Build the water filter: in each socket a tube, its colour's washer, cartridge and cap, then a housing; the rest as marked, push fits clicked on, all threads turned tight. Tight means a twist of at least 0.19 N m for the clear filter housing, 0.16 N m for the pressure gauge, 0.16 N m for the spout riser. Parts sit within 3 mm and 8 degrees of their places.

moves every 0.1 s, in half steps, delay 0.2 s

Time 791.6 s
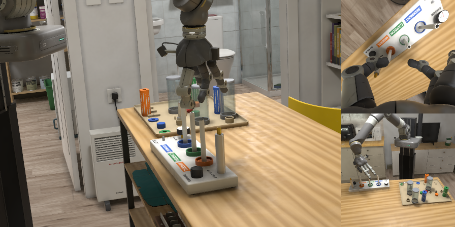C515 R510582618497600505544497590046t500465658i530624657m500534660r470624657e449454662

R468484622
R466496621
R466504621500500500500e478464562
R468508622e478468562
R466508621e479474558
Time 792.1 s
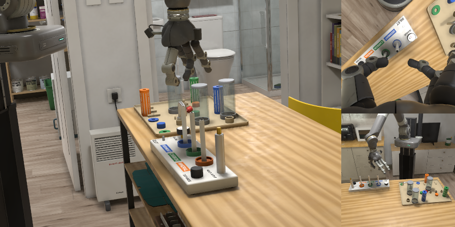C515 R502577651498600504545498589047t500464658i530625657m500534660r470624657e440439680

R466506621500500500500
R466506621
R466506621
R466508621501500498500
R466508621
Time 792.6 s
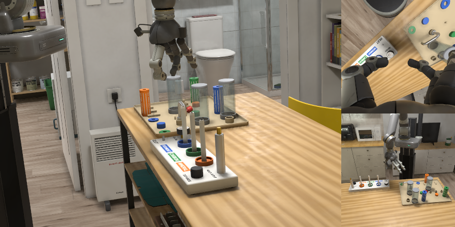C515 R492579684498600503546498589047t500464658i530625657m500534660r470624657e434432696

R466506621500500500500
R468506622500500500500
R469508621
R467508620501500498500e482500564
R467508620e481504566
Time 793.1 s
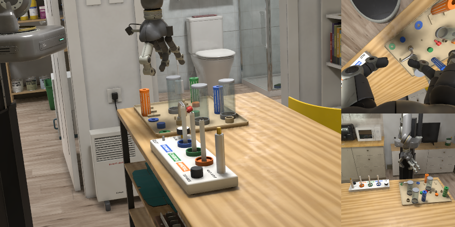C515 R483581718499600503546498589047t500464658i530625657m500534660r470624657e428430711

R466512621500500500500e484508561
R467518620
R469526616501500498500
R470538607
R474546591
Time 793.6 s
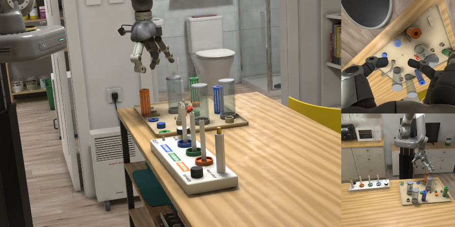C515 R474586751500600502546498589047t500464658i530625657m500534660r470624657e424433729

R483544558500498500500
R492536526
R498524506501500498500
R500514500
hold
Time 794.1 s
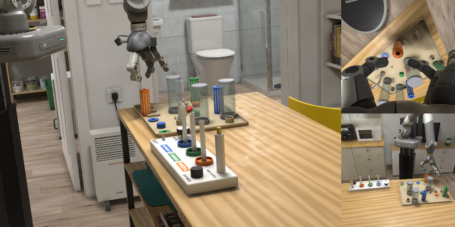C515 R470596765501600501546498589047t500464658i530625657m500534660r470624657e427441741

hold
hold
hold
R500518500
R498536499
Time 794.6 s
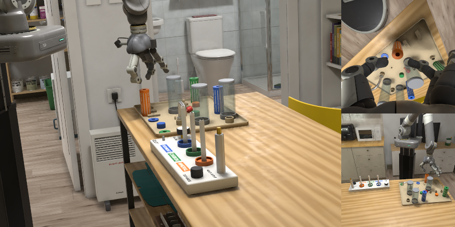C515 R470597765501600502546498589047t500464658i530625657m500534660r470624657e427441741

R500546500
R499546502
R497536501
R498524499
hold
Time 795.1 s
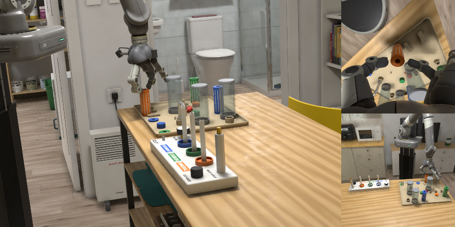C515 R469608765501600502546498589047t500464658i530625657m500534660r470625657e434449744

hold
R500500500
Rt500503500m500496500
Rt500504500m500495500
Rm500495500
Rt500506500m500495500
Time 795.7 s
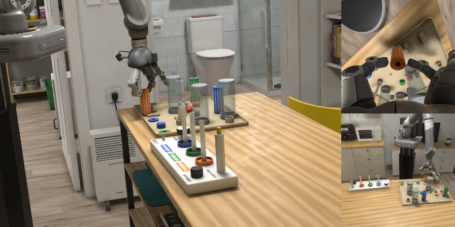C515 R469610765501600502546498589044t500465658i530625657m500532660r470625657e435450745

Rm500495500
Rt500505500m500495500
Rt500499499m500499499
Rt500501498i500497503m500495497r500497503
Rt500504497i500494505m500492496r500493506
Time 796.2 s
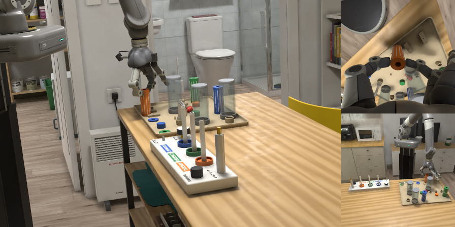C515 R469610765501600502546498589034t500470658i530625657m500527660r470625657e435450745

Rt500505498i500493506m500491497r500493506
Rt500506498i500492506m500491497r500492506
Ri500492506r500492506
Rt500506498i500492506m500491497r500492506
Ri500492505r500492505
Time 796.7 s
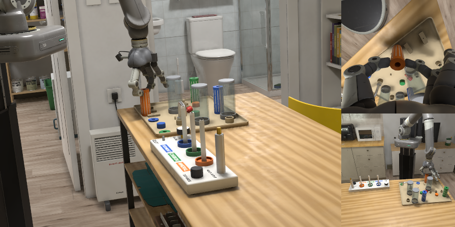C515 R469610765501600502546498589032t500470657i530615665m500525659r470615665e435450745

Rt500506498i500492505r500492505
R500498500i500492505r500492505
R500486500i500492505r500492505
R499470497i500492504
R501448496
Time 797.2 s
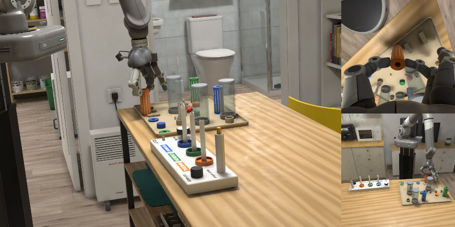C515 R470609766501600502546498589031t500470658i530603672m500525660r470602673e434449744

R503424492i500495502r500499500
R505404477e450438460
R510396459e446436448
R517404437i500498501r500497501e453442436
R524418416e466454432
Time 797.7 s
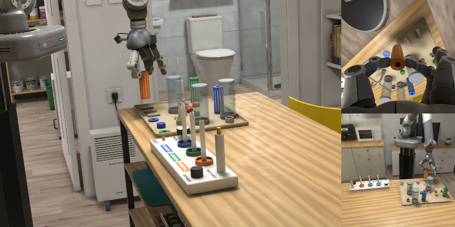C515 R471587760502600502546497589031t500470658i530596676m500525660r470599675e422434734

R528440399
R530460388r500498501
R534476383
R534486383499502502500
R532494382
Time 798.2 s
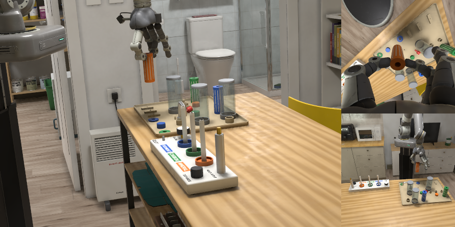C515 R479572733501600502546497589031t500471658i530595676m500525660r470595676e417426716

R533498380
R533498380
R534498383
R532498382e523510465
R532498382e526512464
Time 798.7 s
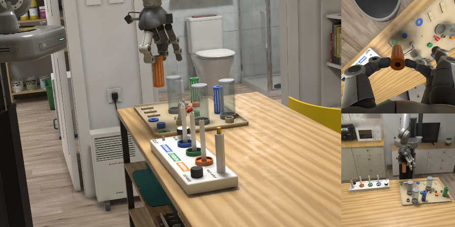C515 R488571700501600503546497589031t500471658i530594676m500525660r470595676e423426704

R532496382e526514460
R535496382499502497500e529516457
R533498380
R532498382
R532498382
